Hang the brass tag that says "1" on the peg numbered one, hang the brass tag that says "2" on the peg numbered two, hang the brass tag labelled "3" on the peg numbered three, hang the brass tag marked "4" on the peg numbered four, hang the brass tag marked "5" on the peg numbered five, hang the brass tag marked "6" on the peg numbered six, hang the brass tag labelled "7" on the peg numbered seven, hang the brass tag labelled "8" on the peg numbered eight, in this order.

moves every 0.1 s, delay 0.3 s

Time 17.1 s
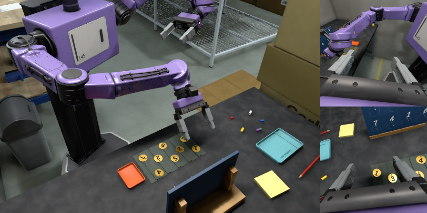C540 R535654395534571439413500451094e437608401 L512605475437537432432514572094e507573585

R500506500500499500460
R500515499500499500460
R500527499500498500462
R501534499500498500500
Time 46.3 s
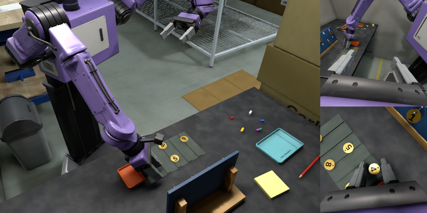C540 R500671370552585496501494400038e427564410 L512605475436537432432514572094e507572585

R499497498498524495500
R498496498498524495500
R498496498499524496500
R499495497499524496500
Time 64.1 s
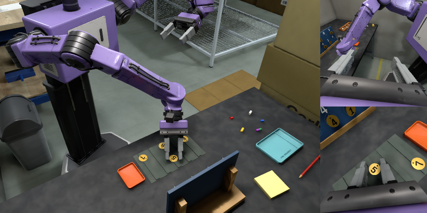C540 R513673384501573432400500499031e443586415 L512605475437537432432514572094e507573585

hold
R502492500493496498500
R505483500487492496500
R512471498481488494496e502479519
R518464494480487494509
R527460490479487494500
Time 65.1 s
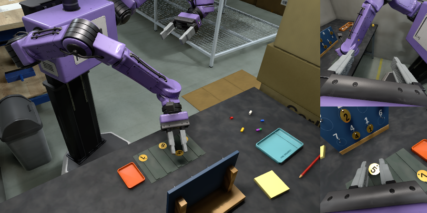C540 R519662382518554418402505483030e444579421 L512605475437537432432514572094e507573585

R540468479479487494500e507518502
R537475478480487493500e507523498
R531482478480487493500e506525496
R522490482480487494500e505524496
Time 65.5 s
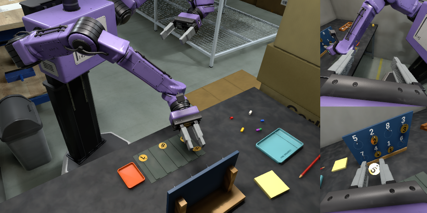C540 R532649376533531411406506467030e447581426 L512605475437537432432514572094e507573585

R514494488482488495500e504521494
R507498494487492496500e500514495
hold
hold
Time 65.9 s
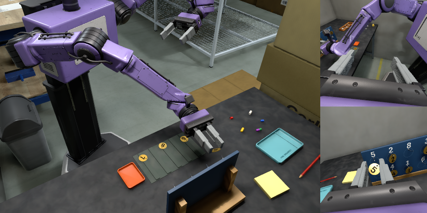C540 R543641369548507412412503452030e449589425 L512605475437537432432514572094e507573585

hold
hold
R501501497
R502501495
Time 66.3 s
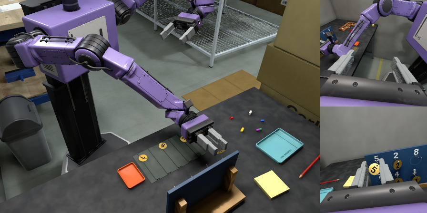C540 R545641367554495416416500446030e449593424 L512605475437537432432514572094e507573585

R502501494
R502501495
R502502496
R502503496
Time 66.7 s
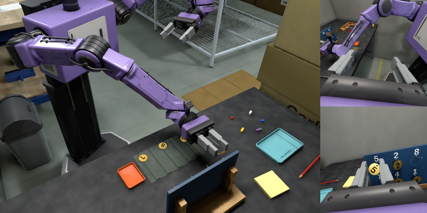C540 R546641366554495416416500446030e449594424 L512605475437537432432514572094e507573585

R503503495
R503503495
R503502495
R502502496
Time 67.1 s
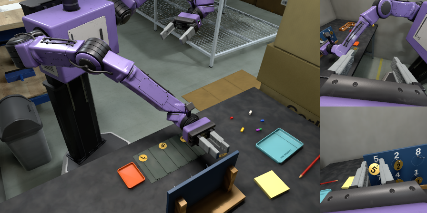C540 R547642365554495416416500446030e449596423 L512605475437537432432514572094e507573585

hold
hold
hold
R500500500500500500510
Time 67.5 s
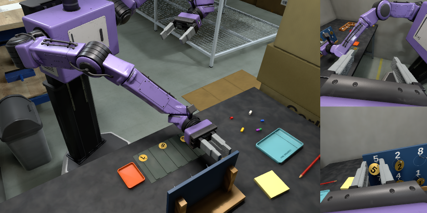C540 R548642363554495416416500446030e450598423 L512605475437537432432514572094e507573585

R500500500500500500509
hold
hold
hold
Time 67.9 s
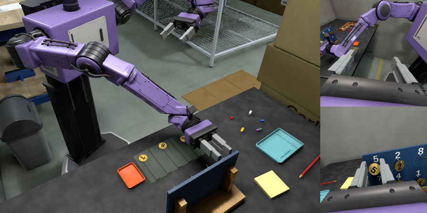C540 R548642363554495416416500446040e450598423 L512605475437537432432514572094e507573585

hold
hold
hold
hold
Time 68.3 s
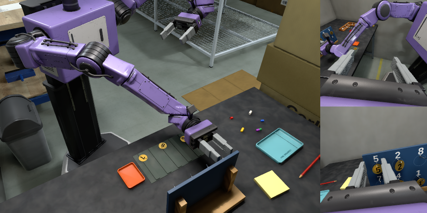C540 R548642363554495416416500446039e450599423 L512605475437537432432514572094e507573585

hold
R496500506504498504500
R491502514509495508500
R485504527513493512500
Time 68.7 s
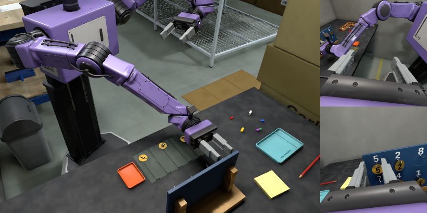C540 R548642363554495416416500446039e450598423 L512605475437537432432514572094e507573585

R480509538515492514500
R477514546517491515500
R475519550517491516500
R475523552517491516500
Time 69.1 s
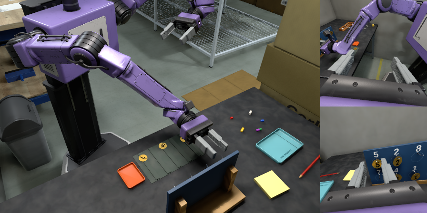C540 R544644369558509419419498441039e447589421 L512605475436537432432514572094e507573585

R476526552517491516500
R477529552518491516500e487483494
R478532550518491516500
R480533545518491516500
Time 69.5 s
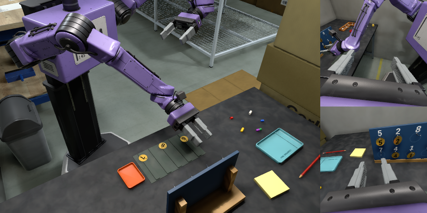C540 R536650386562535430426496433039e441575419 L512605475436537432432514572094e507573585

R484532538517492516500
R489528526515493514500
R494522516512494511500
R497514507
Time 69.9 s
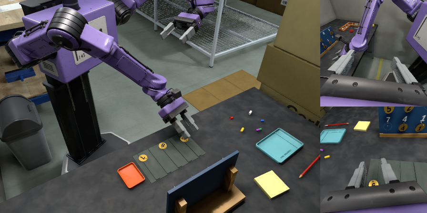C540 R529661402560559446434498425039e437571416 L512605475436537432432514572094e507573585

R499506503504498503500
hold
hold
hold
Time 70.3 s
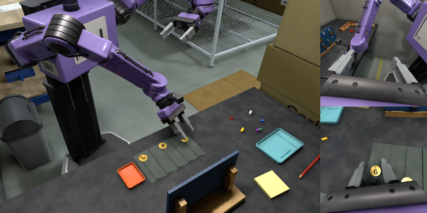C540 R526668408555572458439500421039e436573412 L512605475437537432432514572094e507573585

R499507500
R498512500
R498514500
R499511500500500500497
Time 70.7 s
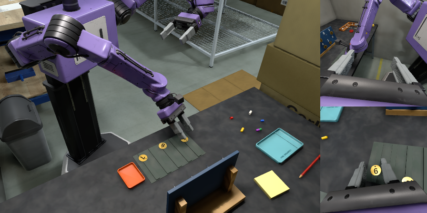C540 R526668408555573459439500420039e436573412 L512605475437537432432514572094e507573585

R500507500
R500504500500500500497
R500502500
R500501500500500500497
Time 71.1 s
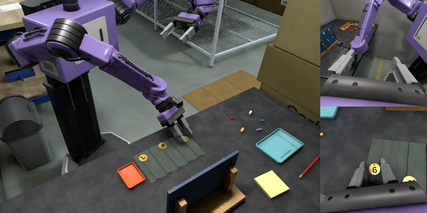C540 R526672408554573459439501421036e437575411 L512605475437537432432514572094e507573585

R500501500
R500500500500500500497
hold
hold
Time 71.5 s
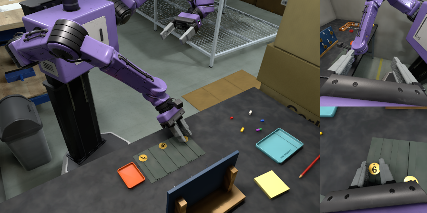C540 R526673408554573459439500421030e437576411 L512605475437537432432514572094e507573585

R498492496498501498496
R495485490495502496509
R488478476491504492500
R481478464488506490500
R476479451486508488500e487485495
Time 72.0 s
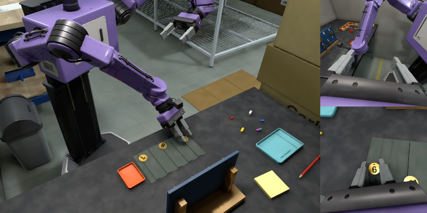C540 R526673408555573458439500421029e437576411 L512605475437537432432514572094e507573585

R475482444485509486500e489489495
R475485440485509485500e493496494
R475488440484509485500
R476490439484509486500
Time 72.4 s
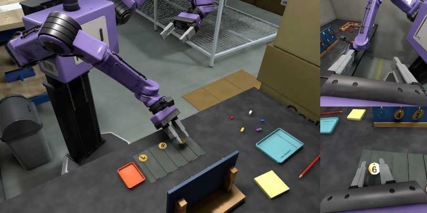C540 R520665397559561447434498425030e433571410 L512605475436537432432514572094e507573585

R478492438484509486500
R481493437484509485500
R484494437484509485500e510525494
R490496443485509487500
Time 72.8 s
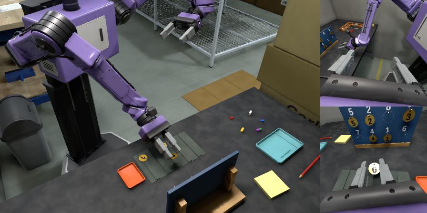C540 R512661376561539431426497432030e431571407 L512605475437537432432514572094e507572585

R496497451487507489500
R502498464491505492500
R504499476494504494500
R504500488
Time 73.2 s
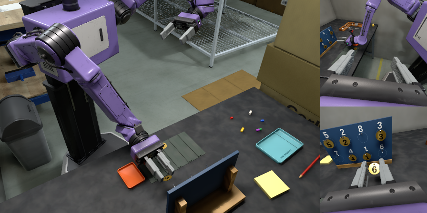C540 R506659354558514420419498441030e433578405 L512605475437537432432514572094e507572585

R502500496498501499500
hold
hold
hold
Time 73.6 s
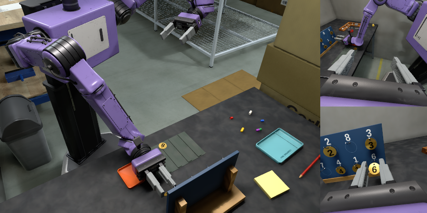C540 R507658344554502416416500446030e435585403 L512605475437537432432514572094e507572585

R501500498
R502500496
R503501495
R502502495
R502502495
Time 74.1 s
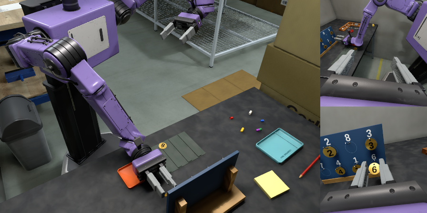C540 R507658344554502416416500446030e435586403 L512605475437537432432514572094e507572585

R502502496
R503503496
R503504496
R503503495
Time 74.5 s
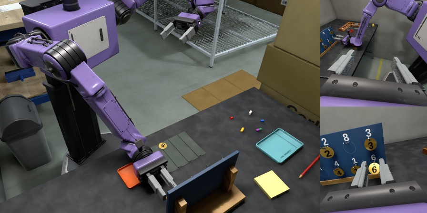C540 R508659342554502416416500446030e435587403 L512605475437537432432514572094e507572585

R502501495
R502500497
hold
R500500500
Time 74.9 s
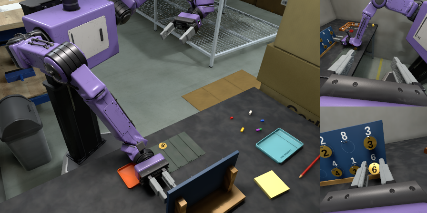C540 R509660341554502416416500446030e436589402 L512605475437537432432514572094e507572585

hold
hold
R500500500500500499510
R500500500500500499509
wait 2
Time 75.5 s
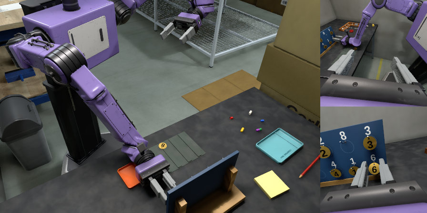C540 R510660340554502416416500446030e435589402 L512605475437537432432514572094e507572585

hold
hold
R496500506505496506500
R492500513509492511500
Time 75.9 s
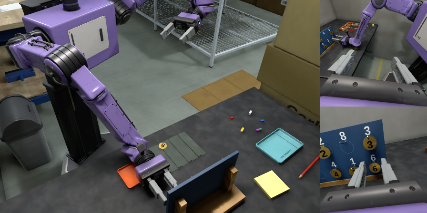C540 R510660340554501416416500446039e435590402 L512605475437537432432514572094e507572585

R486499525513488514500e476458494
R482500536514487515500
R478500544514487516500
R476501549514487516500
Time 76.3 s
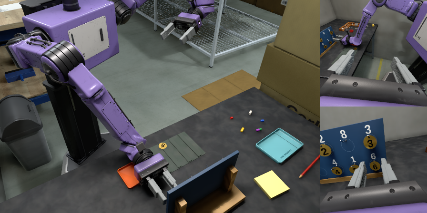C540 R509660341557508418418498443039e433586401 L512606475436537432432514572094e507572585

R476503552514487516500
R477504553514486516500e471466505
R477506553514487516500e475470508
R478507552514487516500e478473509
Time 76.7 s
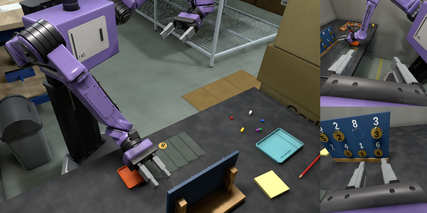C540 R502660355565532431428494430039e423571400 L512605475436537432432514572094e507572585

R480511548515487516500e481479508
R483513541515487516500
R488515529513488515500
R493514518511489513500
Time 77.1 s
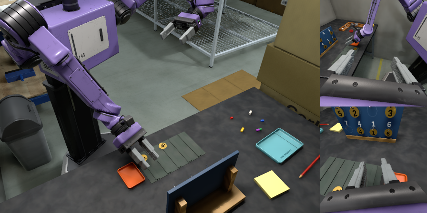C540 R494662373566554448441494419039e414560402 L512605475436537432432514572094e507573585

R497511509508493508500
hold
hold
hold
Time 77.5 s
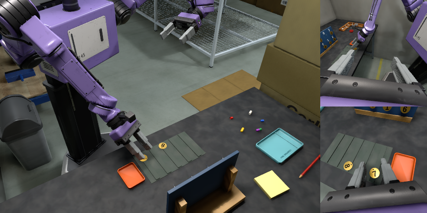C540 R489667385561572467455498411039e411556404 L512605475437537432432514572094e507573585

hold
R499506500500498501500
R498512501500496501500
R498514501
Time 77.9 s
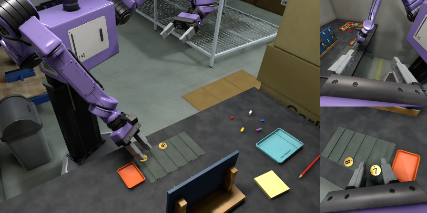C540 R489668386560575472457501410039e411556404 L512605475437537432432514572094e507573585

R499511500500498500497
R500507500500499499496
R500504500
R500502500500500500497
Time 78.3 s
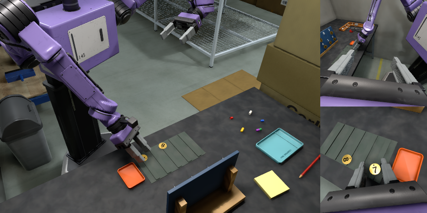C540 R488672386560576474460500408039e411559401 L512605475437537432432514572094e507573585

hold
R499501500500500500497
hold
hold
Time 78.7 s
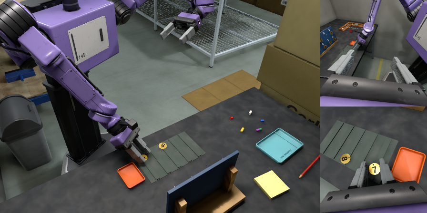C540 R489673386561575474461500408032e411561399 L512605475437537432432514572094e507573585

hold
R504492499495505495500
R511483498491509490500e510496509
R526476496488513486500
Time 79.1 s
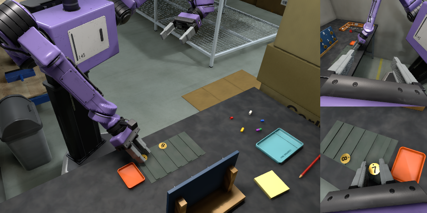C540 R488673386561575474461500408030e410561399 L512605475437537432432514572094e507573585

R540474493487513485500
R554477488486514484500
R562480485486514484500e548519526
R566485484486514484500e551528528
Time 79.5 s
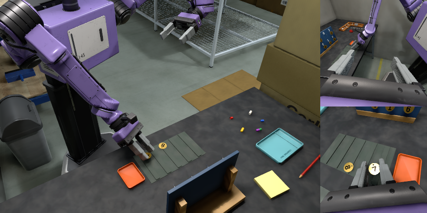C540 R493668385565565461451497413030e413560401 L511605475437537432432514572094e507572585

R567487483486513484500e550535528
R566490481486513484500e547544526
R564491478487513484500e543552524
R557494476487514484497
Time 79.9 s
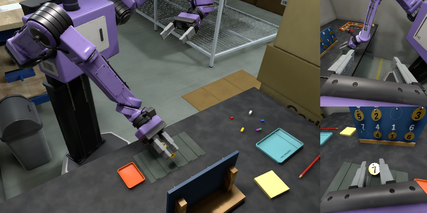C540 R514661379567544441436493423030e429566410 L512605475437537432432514572094e507572585

R547495476487513484500
R530497482489511486500
R515498490
hold
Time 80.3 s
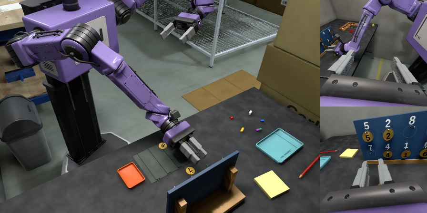C540 R536658372562521425424495436026e444582418 L512605475437537432432514572094e507572585

hold
R499499500499500500500
hold
hold
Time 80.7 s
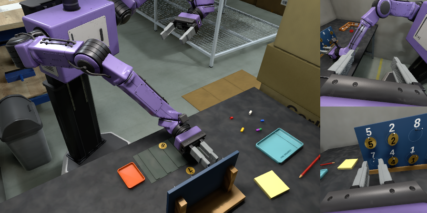C540 R542658368558510419419498442026e449596422 L512605475437537432432514572094e507572585

R499500502501495502495
R498500503502490505500
R495500505503484508500
R493501507503481510500
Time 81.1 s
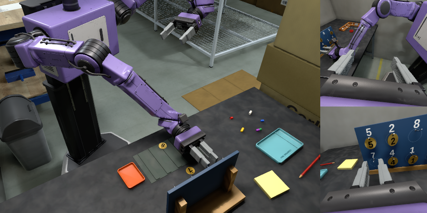C540 R542658368558509419419498442026e449596422 L512605475437537432432514572094e507573585

R491503508503479511500
R490504509503479512500
R488505507504478512500
R487505506504478512500
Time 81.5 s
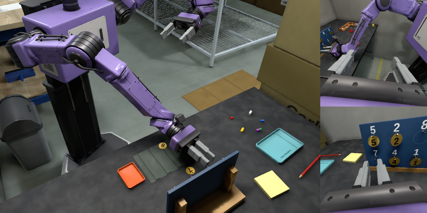C540 R540658370571517431431493428021e446588418 L512605475436537432432514572094e507573585

R487506504504478512500
R487507503503478512500
R488508503504478511500
R487509502504478511500
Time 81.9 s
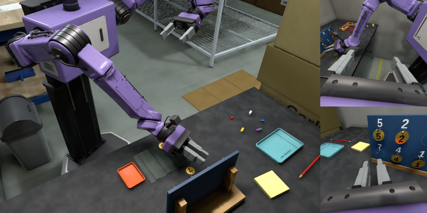C540 R536660373582531452453488412021e438580410 L512605475436537432432514572094e507573585

R488510501504478512500
R488510500504478512500
R488510500504478512500
R488509497503478511500
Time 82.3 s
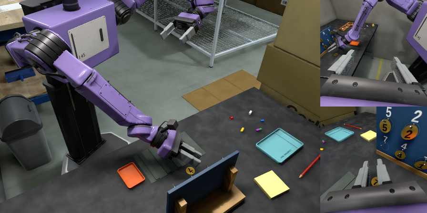C540 R532663374587544476479487403021e427579399 L512605475437537432432514572094e507573585

R487510494503478511500
R487511492503479511500e474556482
R488511493503479511500
R492511497504479511500
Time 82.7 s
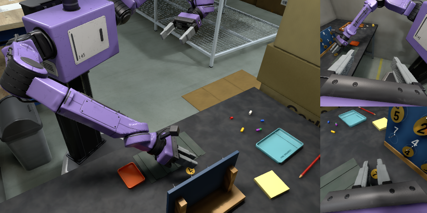C540 R529666375583557500507490401021e413590385 L512605475437537432432514572094e507573585

R495509500503481509500
R498507501503485507500
hold
R499502501501496502500
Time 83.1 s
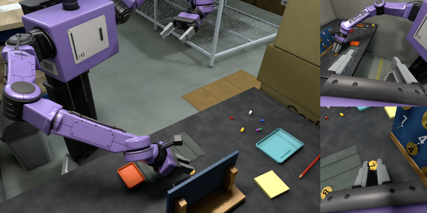C540 R525670373571567522532497405021e408606381 L512605475437537432432514572094e507572585

hold
hold
hold
R501503499
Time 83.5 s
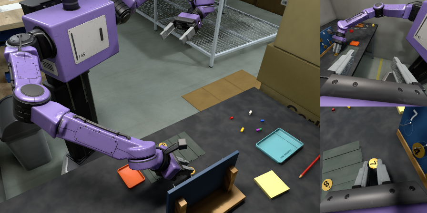C540 R524671373565569530542500409021e412610383 L512605475437537432432514572094e507572585

R502507499
R502508500
R502507501
R505504502
R508502504
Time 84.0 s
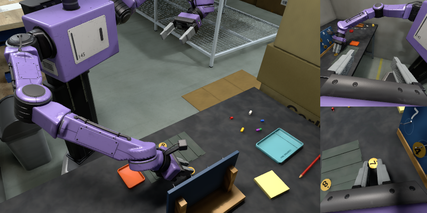C540 R525673373565569530542500409021e413610383 L512605475437537432432514572094e507572585

R513501507500500499500
R517501509501500498500
R521501512501500497500
R501500500500500500500
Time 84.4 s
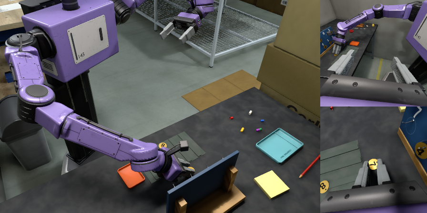C540 R526674374565569530542500409021e415611384 L511605475437537432432514572094e507572585

hold
hold
R500500500
hold
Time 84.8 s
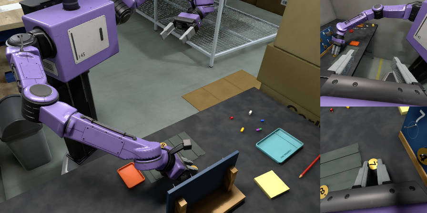C540 R528674375566569530542500409021e417612385 L512605475437537432432514572094e507572585

hold
R500498500
R499496500
R504493501500503500500
R512493504500508501500
R519496507499512502500
